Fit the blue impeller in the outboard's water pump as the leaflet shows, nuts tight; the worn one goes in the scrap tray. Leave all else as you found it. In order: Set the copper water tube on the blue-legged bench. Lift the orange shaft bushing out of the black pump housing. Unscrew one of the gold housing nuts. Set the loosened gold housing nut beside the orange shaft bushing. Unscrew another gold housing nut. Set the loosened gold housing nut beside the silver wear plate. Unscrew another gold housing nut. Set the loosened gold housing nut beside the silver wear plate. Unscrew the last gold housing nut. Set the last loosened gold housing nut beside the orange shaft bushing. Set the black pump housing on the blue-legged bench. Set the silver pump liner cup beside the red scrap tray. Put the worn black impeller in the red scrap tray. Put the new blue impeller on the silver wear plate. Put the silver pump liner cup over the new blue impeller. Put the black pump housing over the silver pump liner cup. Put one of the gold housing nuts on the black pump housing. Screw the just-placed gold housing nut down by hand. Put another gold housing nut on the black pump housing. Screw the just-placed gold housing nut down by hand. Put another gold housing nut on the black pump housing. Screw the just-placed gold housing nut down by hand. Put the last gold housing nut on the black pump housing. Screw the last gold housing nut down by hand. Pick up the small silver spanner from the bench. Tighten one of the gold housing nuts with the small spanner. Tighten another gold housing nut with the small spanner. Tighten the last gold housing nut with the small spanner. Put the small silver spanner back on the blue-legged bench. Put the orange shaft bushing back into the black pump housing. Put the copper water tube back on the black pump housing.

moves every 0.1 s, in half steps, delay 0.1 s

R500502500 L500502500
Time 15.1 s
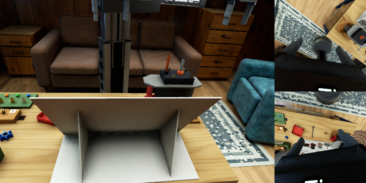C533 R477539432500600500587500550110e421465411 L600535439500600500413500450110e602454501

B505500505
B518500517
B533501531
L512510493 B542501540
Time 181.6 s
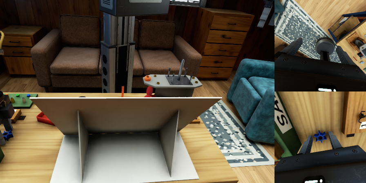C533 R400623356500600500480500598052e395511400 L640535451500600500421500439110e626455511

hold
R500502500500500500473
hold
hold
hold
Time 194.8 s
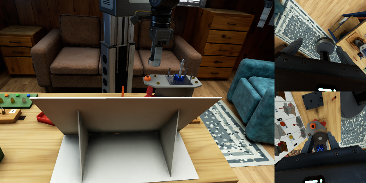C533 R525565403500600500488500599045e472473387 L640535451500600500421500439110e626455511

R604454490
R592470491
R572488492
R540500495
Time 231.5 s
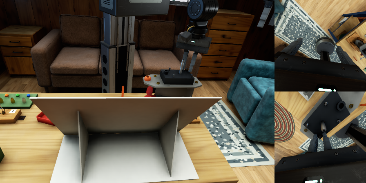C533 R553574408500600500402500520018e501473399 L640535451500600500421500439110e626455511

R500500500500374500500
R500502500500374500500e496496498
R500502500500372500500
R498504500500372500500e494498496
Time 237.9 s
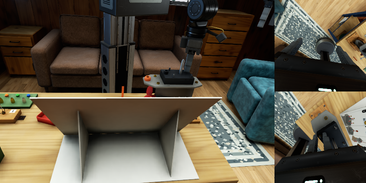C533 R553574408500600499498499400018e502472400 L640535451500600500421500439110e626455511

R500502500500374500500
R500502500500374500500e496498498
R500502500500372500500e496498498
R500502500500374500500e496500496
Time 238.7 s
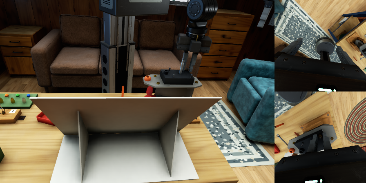C533 R553575408500600500600500504011e502470401 L640535451500600500421500439110e626455511

hold
hold
hold
R500502500
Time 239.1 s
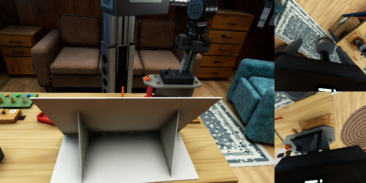C533 R553575408500600500600500507010e502469401 L640535451500600500421500439110e626455511

R500502500500508500500
R500502500500548500500
R500502500500594500500
R500502500500620500500
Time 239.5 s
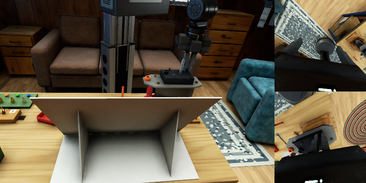C533 R553575408500600500599500486010e502470401 L640535451500600500421500439110e626455511

R500502500500626500500
R500502500500628500500e489518487
R500502500500628500500
R500502500500628500500
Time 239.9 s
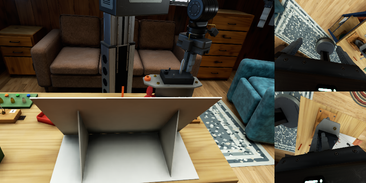C533 R553575408500600500544500410010e500477397 L640535451500600500421500439110e626455511

R500502500500628500500
R498502500500628500500
R498502500500626500500e493514492
R498502500498626500500
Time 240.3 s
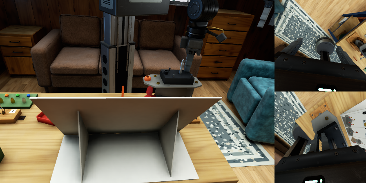C533 R553575408500600500459500409010e498482395 L640535451500600500421500439110e626455511

R498502500498626500500e500500500
R500502500500626500500
R500502500500626500500e502490504
R500502500500628500500e500492502
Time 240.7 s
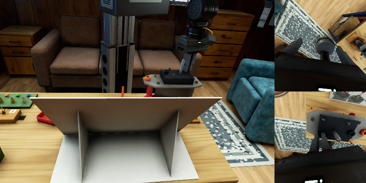C533 R553575408500600500404500472010e498483395 L640535451500600500421500439110e626455511

R500502500500626500500e498486502
R500502500500628500500e498494500
R500502500500626500500e500500500
R500502500500628500500e498494500
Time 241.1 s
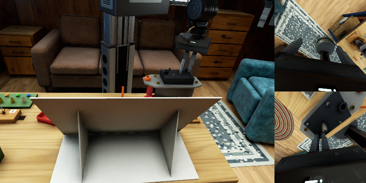C533 R553575408500600500417500555010e498483395 L640535451500600500421500439110e626455511

R500502500500628500500
R500502500500626500500e498492500
R500502500500626500500
R500502500500626500500e500490502
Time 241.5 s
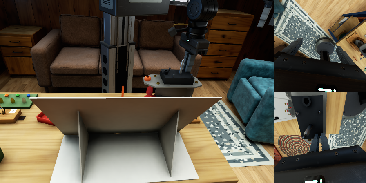C533 R553575408500600500489500599010e498483395 L640535451500600500421500439110e626455511

R500502500500620500510e500492502
R500502500500580500508
R500502500500534500500
hold
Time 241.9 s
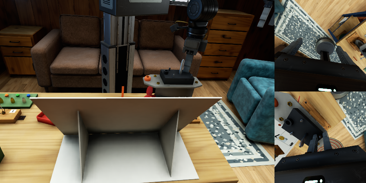C533 R553575408500600500544500590018e498483395 L640535451500600500421500439110e626455511

R498502500500492500500
R498502500500452500500
R500502500500406500500e503474508
R500502502500380500500
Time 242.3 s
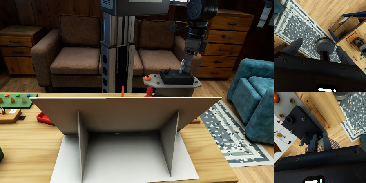C533 R553575408500600500525500597018e498483395 L640535451500600500421500439110e626455511

R500502502500374500500
R500500500500372500500e505466512
R500502500500372500500
R500502500500372500500
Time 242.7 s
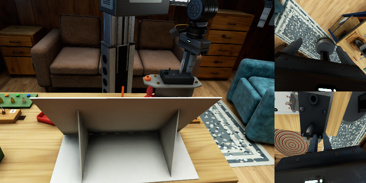C533 R553575408500600500443500582018e499478397 L640535451500600500421500439110e626455511

R500502502500374500500e507468515
R500500500500374500500
R500500500500374500500e503478510
R500502500500374500500
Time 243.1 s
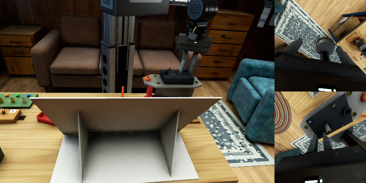C533 R553575408500600500400500509018e501473400 L640535451500600500421500439110e626455511

R498504500500372500500e498496500
R500502500500374500500
R500502500500374500500e496498498
R500502500500372500500
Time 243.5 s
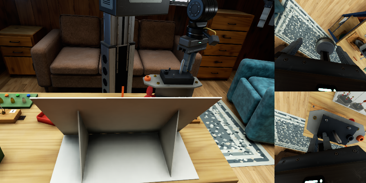C533 R553575408500600500437500422018e502471400 L640535451500600500421500439110e626455511

R500502500500374500500e494498496
R500500500500372500500e496496498
R500502500500374500500e496496498
R500502500500374500500e498496500
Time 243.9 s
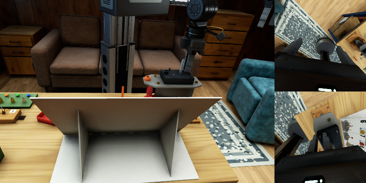C533 R553575408500600499520499402018e501472400 L640535451500600500421500439110e626455511

R500502500500374500500e498496500
R500502500500372500500e498496500
R498502500500372500500e498496500
R498502500500374500500
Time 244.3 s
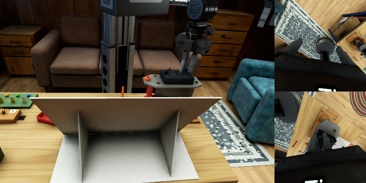C533 R553575408500600500587499452018e501472400 L640535451500600500421500439110e626455511

R500502500500380500483
R500502500500422500500
R500502502500468500500
R500502500
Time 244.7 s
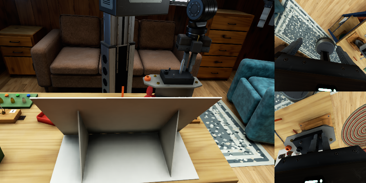C533 R553575408501600500600499506010e502470401 L640535451500600500421500439110e626455511

R500502500500508502500
R500502500500546500500
R500502500500588500500
R500502500500612500500
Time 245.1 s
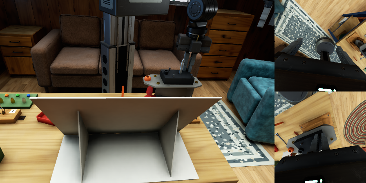C533 R553575408500600500598500478010e502471400 L640535451500600500421500439110e626455511

R500502500500618500500e491516489
R500502500500620500500
R500502500500620500500
R500502500500618500500
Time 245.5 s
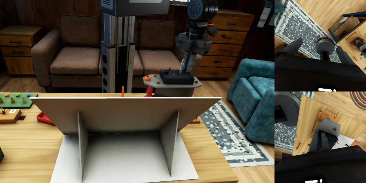C533 R553575408500600500559500419010e501475398 L640535451500600500421500439110e626455511

R500502500500618498500
R500502500500618498500e491514491
R500502500500618500500
R500502500500618500500
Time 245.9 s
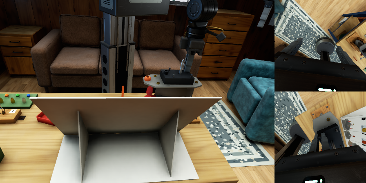C533 R553575408500600500472500404010e499481396 L640535451500600500421500439110e626455511

R498502500500618500500e496514494
R498502500500620500500e500500500
R498502500500620500500
R500502500500620500500e502496502
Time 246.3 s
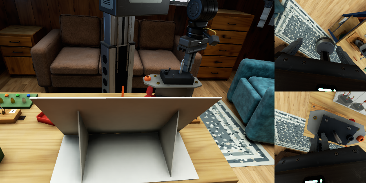C533 R553575408500600500411500455010e498483395 L640535451500600500421500439110e626455511

R500502500500618500500e500492502
R500502500500620500500e500492502
R500502500500618502500e500492502
R500502500500620502500
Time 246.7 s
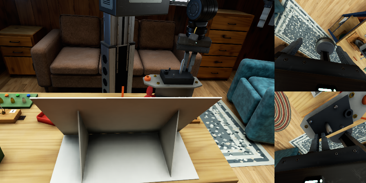C533 R553575408500600500406500535010e498483395 L640535451500600500421500439110e626455511

R500502500500618500500e500492502
R500502500500618500500
R500502500500620500500e498490500
R500502500500620500500e498490500
